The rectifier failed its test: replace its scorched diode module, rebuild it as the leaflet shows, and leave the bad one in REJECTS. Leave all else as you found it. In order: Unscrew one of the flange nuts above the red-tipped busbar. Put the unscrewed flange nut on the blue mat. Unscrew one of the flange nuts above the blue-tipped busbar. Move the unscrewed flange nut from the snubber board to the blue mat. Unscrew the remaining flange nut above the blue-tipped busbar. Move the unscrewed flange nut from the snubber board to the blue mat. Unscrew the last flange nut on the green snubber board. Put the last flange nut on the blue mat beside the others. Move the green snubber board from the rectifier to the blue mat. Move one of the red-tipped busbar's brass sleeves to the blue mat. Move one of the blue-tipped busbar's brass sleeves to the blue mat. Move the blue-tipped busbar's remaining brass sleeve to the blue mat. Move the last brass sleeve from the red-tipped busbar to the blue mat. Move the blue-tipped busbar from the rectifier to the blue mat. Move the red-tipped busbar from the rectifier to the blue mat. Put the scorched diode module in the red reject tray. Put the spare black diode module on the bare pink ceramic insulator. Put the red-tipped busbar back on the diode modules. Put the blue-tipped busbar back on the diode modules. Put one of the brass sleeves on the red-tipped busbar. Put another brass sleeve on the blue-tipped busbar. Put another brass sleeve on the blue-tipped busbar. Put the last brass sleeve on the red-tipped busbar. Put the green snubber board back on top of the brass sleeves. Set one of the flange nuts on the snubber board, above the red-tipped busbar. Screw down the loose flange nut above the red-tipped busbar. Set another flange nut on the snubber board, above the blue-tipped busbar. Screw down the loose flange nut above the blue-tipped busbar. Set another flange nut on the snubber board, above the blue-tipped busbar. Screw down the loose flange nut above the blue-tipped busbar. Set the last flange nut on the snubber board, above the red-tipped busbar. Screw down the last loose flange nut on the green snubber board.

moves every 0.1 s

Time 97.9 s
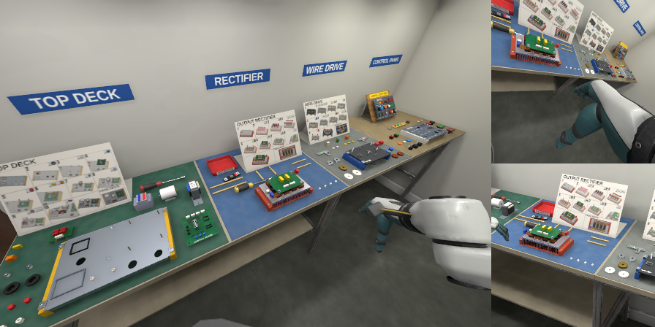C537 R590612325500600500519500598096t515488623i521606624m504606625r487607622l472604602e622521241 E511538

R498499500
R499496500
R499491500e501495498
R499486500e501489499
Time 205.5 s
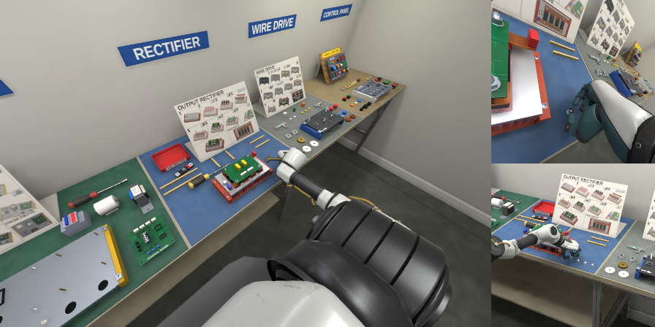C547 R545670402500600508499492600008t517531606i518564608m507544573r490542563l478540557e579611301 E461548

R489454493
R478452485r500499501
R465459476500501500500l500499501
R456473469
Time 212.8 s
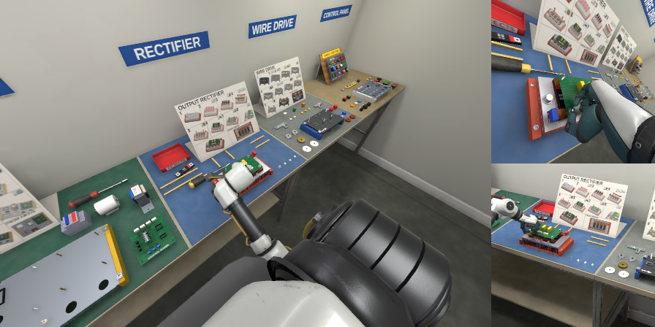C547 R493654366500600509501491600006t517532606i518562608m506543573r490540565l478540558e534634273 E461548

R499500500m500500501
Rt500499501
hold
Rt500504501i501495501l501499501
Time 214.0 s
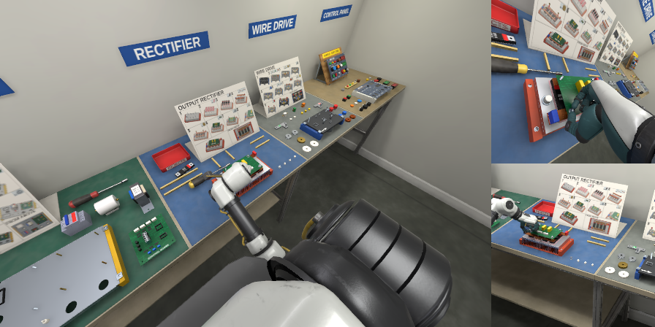C547 R493654366500600508502492600002t518533606i518556609m506543572r490540564l479539557e531634273 E461548

R499500501500473500500i503488492m500500497r500500497l501500497
R499500501500458500500m500500497r500500497
R499500501500453500500m500500497r500500497l500500498
R498500501500453500500m500500497r500500497l500500498
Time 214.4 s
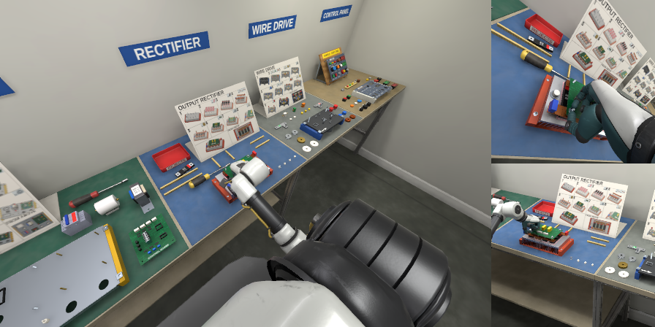C547 R493654367496600507448492585002t518534606i518557609m506544568r491540560l479539555e550631280 E461548

R498500501500453500500
R498500500500453501500m500500497r500501497l500501498
R498500500499454501500
R498501500499454500500m500500497l500501498
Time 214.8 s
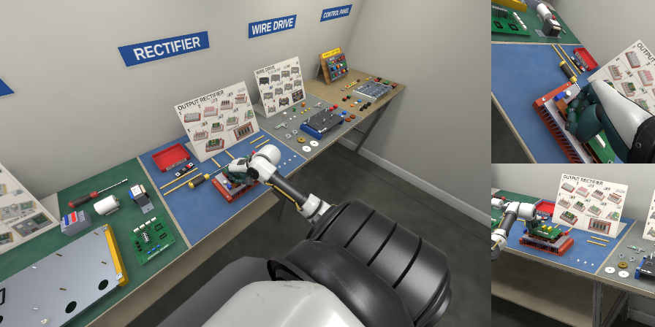C547 R492654366493600503406492534002t518534606i518557608m507544565r491541557l479540552e569619297 E461548

R498500499499452500500m500501498r499501499l500501499
R498500499499449501500
R498500499499446501500
R498500498499452501500m500501499r500502499l500501499
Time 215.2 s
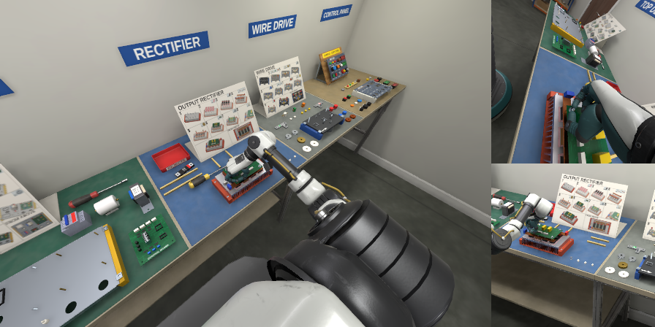C547 R491654366493600497407492464002t518534606i518557608m507545563r490541557l478541551e562614311 E461548

R498499498499472501500
hold
R499499499500498500500
hold
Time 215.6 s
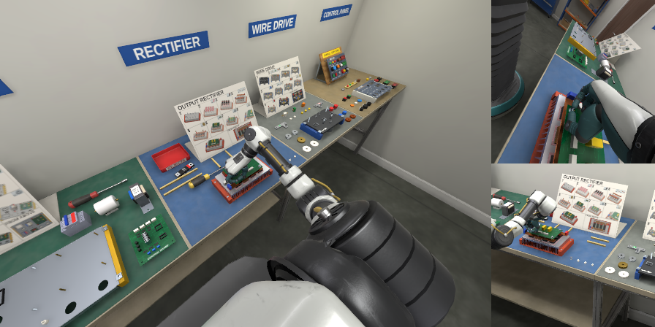C547 R491654365493600495414491450002t518534606i518557608m507545562r490543556l478542551e554615315 E461548

hold
Rt500506497i502492496
Rt500501499i500498499
Rt500498500i499502500
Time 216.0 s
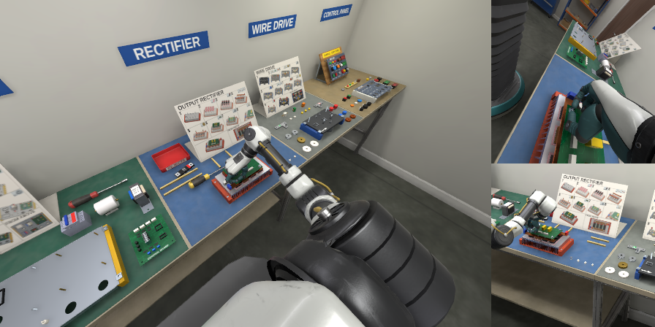C547 R491654365493600495414491449002t518534606i519557609m507545562r490543556l478542551e553615315 E461548

Rt500496500i499504500
Rt500496501
R500499499t500497501
R500499499500509500500
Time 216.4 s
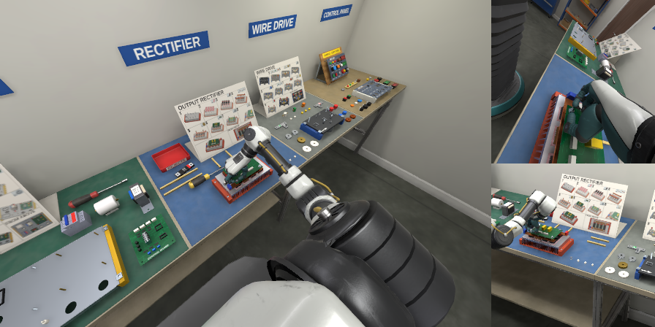C547 R491654365493600495414491450007t518531606i518561609m507545562r490543556l478542551e553615315 E461548

R501499500501530500500t500498501
R502498500501547499500
R503497498500552500500t500497501
R501497498501550501500
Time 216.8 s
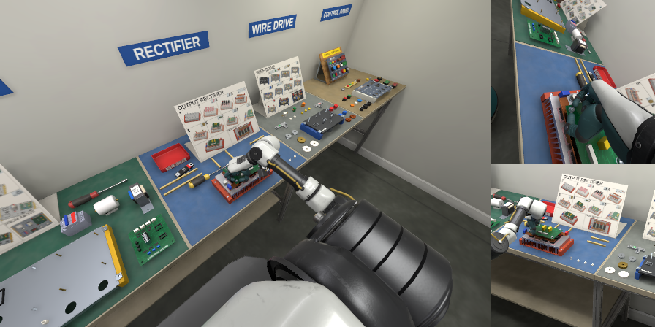C547 R492654366493600500401493511009t518529607i518561608m507545562r490543556l478542551e568614306 E461548

R499498498501548501500t500499500
R498498499501547501500t500503500i500502500m500499505r500498504l500498504
R499498499501547500500m500498507r500499504l500499503
R499499499501546500500m500499508r500498507l501498505
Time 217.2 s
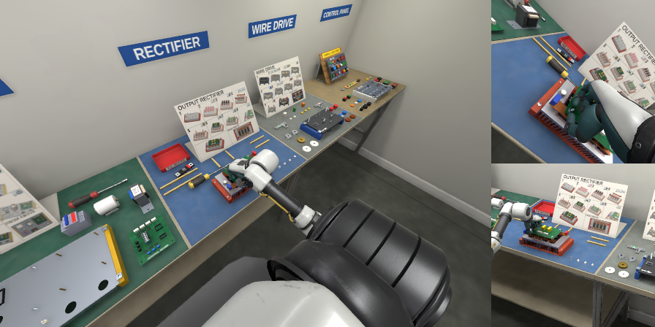C547 R492653366494600505429492570007t518531607i518563608m507544568r490542559l478541554e565624290 E461548

R500499499501546500500t499501500m500500506r500500504l500499502
R500500499501547499500m500500505r500500503l500500502
R500501499501549499500i500500499r500500502l500500502
R499501498500543499500r500500502
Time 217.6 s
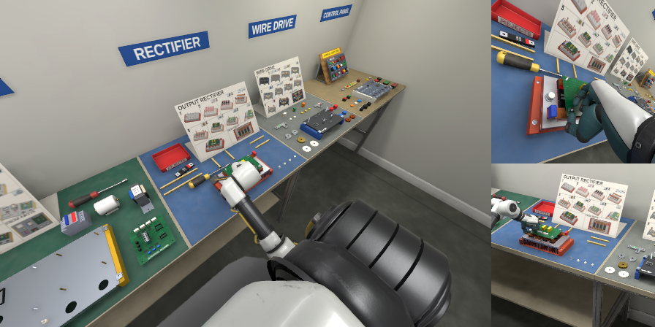C547 R493654366498600508488492599007t517532606i518563608m507543574r490541564l478540557e540634275 E461548

R498500498500526499500
Rr500499501l500500502
Rt501499500r500499501
Rl501500501
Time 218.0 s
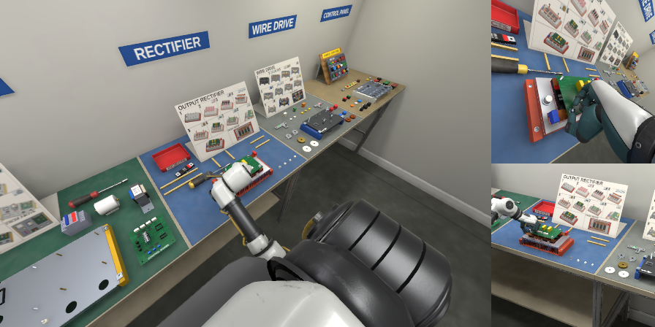C547 R493654366500600508503492600007t517531606i518563608m507543574r490540565l478540559e531634273 E461548

Rt500504500i500495500r500500501l501499501
hold
Ri500495500
Rt501498500i501495500
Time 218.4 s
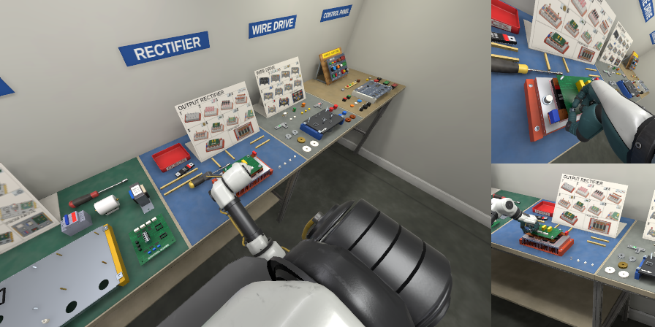C547 R493654366500600508503492600002t517534606i518558608m507543574r490540566l479539560e531634273 E461548

Ri501495500
Rt501500499i500499499
Rt500504499i500498498m500500499r500500498l500501499
Rm500500497r500500497l500501498
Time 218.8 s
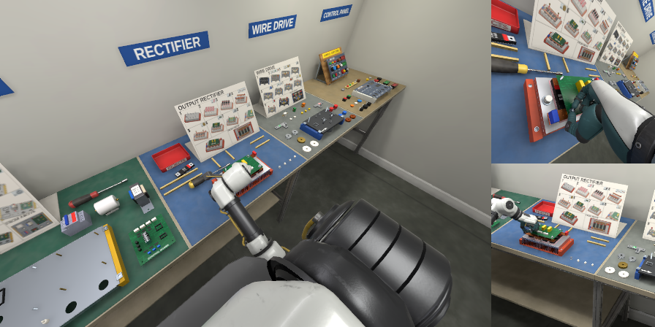C547 R493654366500600508503492600002t518533606i519556607m507544573r490540565l479539559e531634272 E461548

R499500500500494500500t500504499i500496499l500500497
R499500501500476500500t501505498i501495498m500500497r500500497l500500497
R500500502500459500500m500500497
R499500501500452500500t501506497i501494497r500501498l500501498
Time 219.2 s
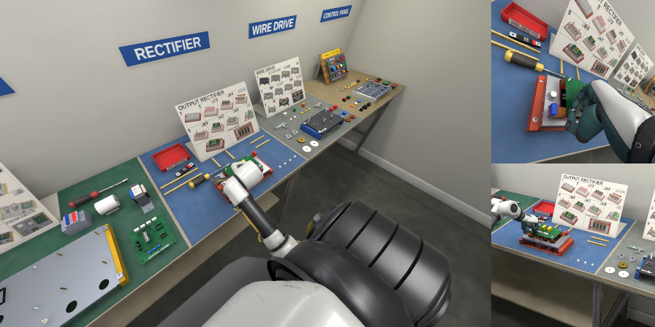C547 R493654367497600508464492593001t518534606i519556607m507544569r490540562l478540556e543633277 E461548

R498500501500452500500t500507497m500500498r500501498
R498500501500453500500i501493497m500500498l500501498
R498500500500454500500t500508496r499501498
R497500500499454500500i502492496m500501498
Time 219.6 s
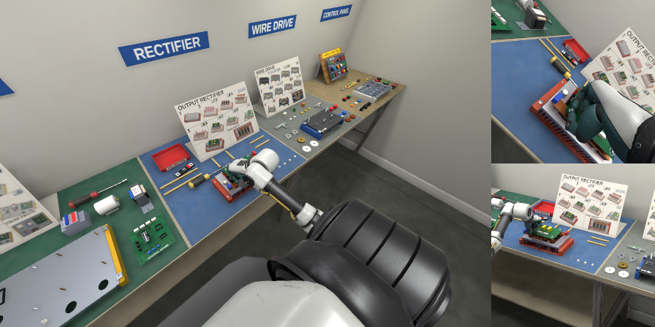C547 R492654366494600505414492551001t518534606i519556607m507544567r490542559l478541554e566623292 E461548

R498501500499453501500t500509495r500501498
R498500499499451501500
R498500499499450500500t501510494i501490495m500500498l501500499
R497500499499447500500
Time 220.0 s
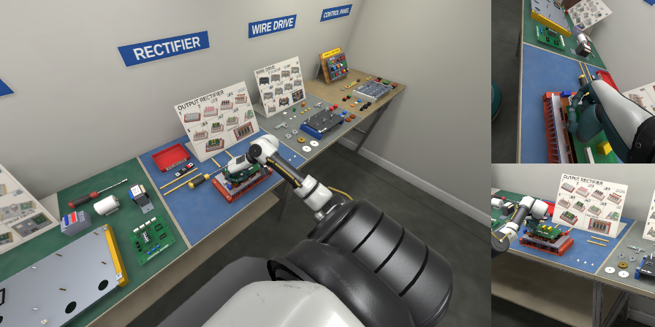C547 R491654366493600499402493484001t518534606i520556607m507545565r490542558l479541553e567615308 E461548

R497500498499451501500t501511494i501489494m500500498r500501498l500501498
R498499498499470501500
R499499498500488501500
hold
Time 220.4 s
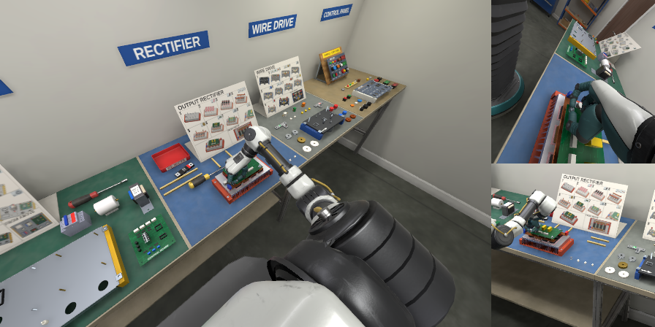C547 R491654365493600496414492450000t517535606i524555607m507545564r490543556l478542551e554615315 E461548

Rt502512493m500500499
Rt502508496i497491495
Rt501502499i499498499m500500501
Rt500498500i500502500m500500501
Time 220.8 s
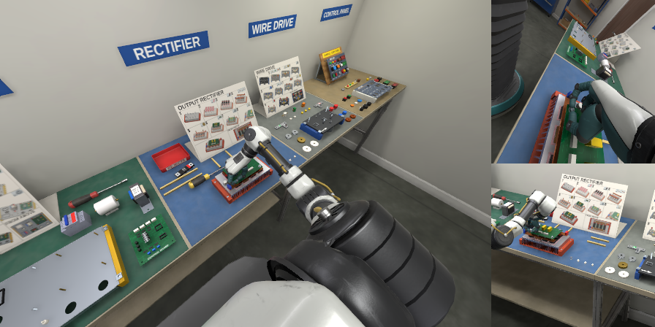C547 R491654365493600496414492450000t517534606i524555607m507545564r490543556l478542551e554615315 E461548

Rt500496501i501504500
Rt500496500i501504500
hold
R500499499500507500500i498503500m500499504r500499502l501498502
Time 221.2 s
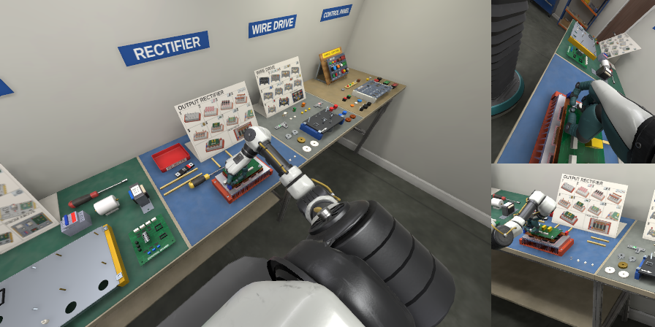C547 R491654365493600496414492450006t517531606i525559607m507545564r490543556l478542551e554615315 E461548

R501498500500527500500t501498501
R502497500500545499500l500499502
R502497499500551500500i499501501r500500502
R500497498501551501500l500500501
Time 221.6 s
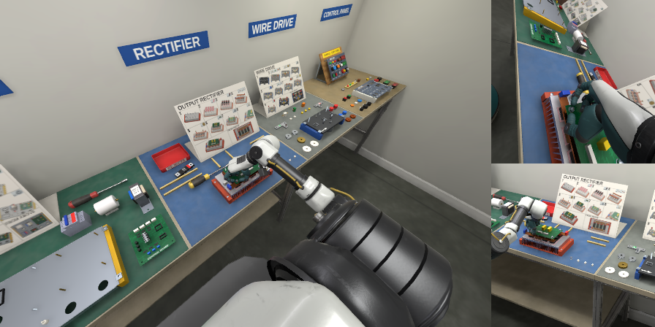C547 R492654366493600500401493509008t518530607i523562608m507544568r490542559l478540554e568614307 E461548

R499497498501549501500t500501500i498501501m500500503r500500502l501499502
R498498498501547501500i497501500m500500504r500500502l501499503
R499499499501546500500t500502500i497500500m500500505l501499503
R499499499501546499500r499500502l500500502
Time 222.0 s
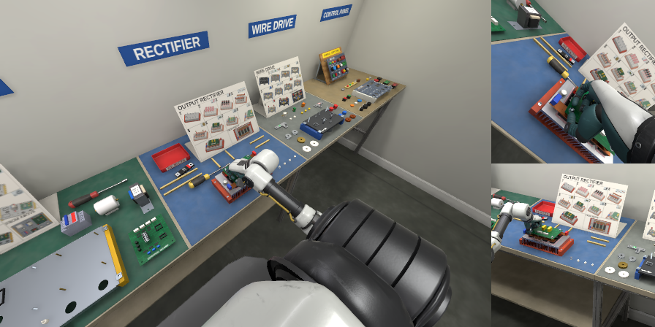C547 R492653366494600505428492569007t518531607i520562608m507543573r490542562l479539557e565624291 E461548

R500499499501546499500i498500500r499500502l500500502
R500500499501547499500
R500501499501548499500m499500501r500500502l500500502
R499501498501545499500
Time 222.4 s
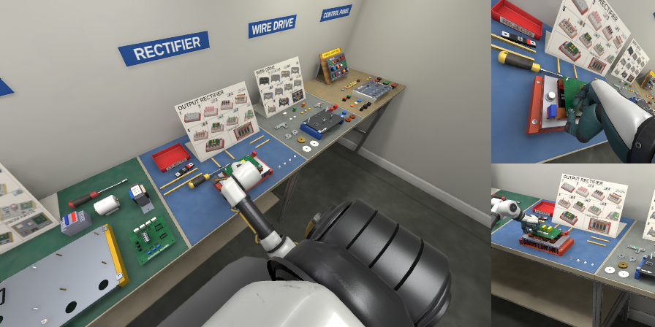C547 R493654366498600508487492599006t518532606i518562608m506543574r490542564l479539559e540633275 E461548

R498500498501528499500
Rr500499501
Rt500499500
hold
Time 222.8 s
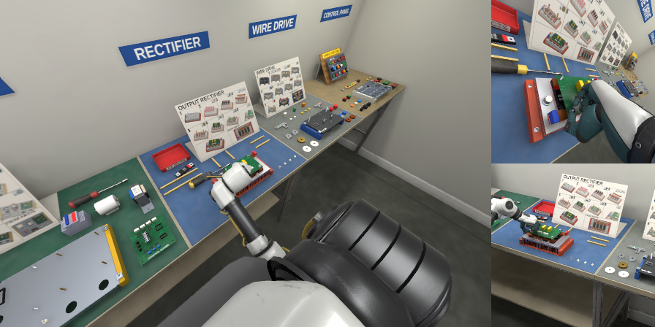C547 R493654366500600509503491600006t518532606i518562608m506543574r490541565l478539560e531634272 E461548

Rt500504501i500495500r500499501
Rt500504501
Rt500502501i501494500
Rt500498500i501494500
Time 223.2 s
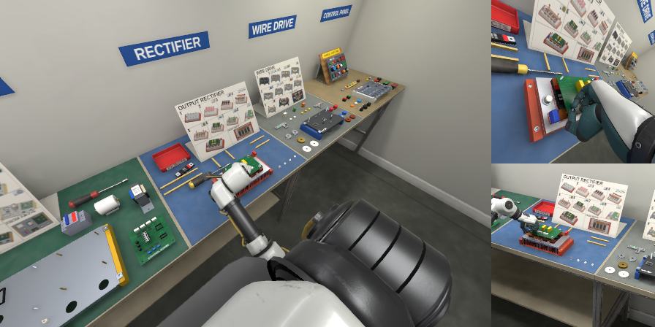C547 R493654366500600509503491600002t517534607i519557609m506543574r490540566l478539560e531634272 E461548

Rt500498499i500499499
Rt501504498i501495497m500500499r500500499l501500499
Rt501510496i501492495m500500497r500500497l501500497
Rt502513494i502490493
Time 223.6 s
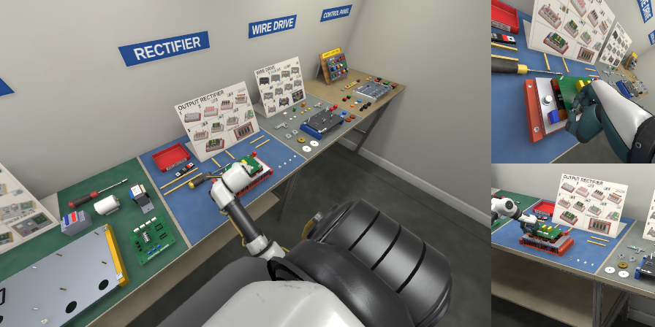C547 R493654366500600509503491600002t517533606i518557608m506543572r490540564l479539558e531634272 E461548

R500500499500496500500i502489493m500500497r500500497l501500497
R500500500499479500500t502513493i503487492m500500497r500500497l501500497
R499500501499461500500m500500497
R499500501500453500500t501513494m500500497r500500497l500500498
